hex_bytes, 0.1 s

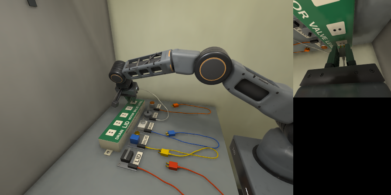R -91 332 608, 14 89 44, -96 0 29, 20. Base. Camera 424, -2 48 88, 100 4 0

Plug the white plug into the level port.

80D7FF81C800800800FFF800800800
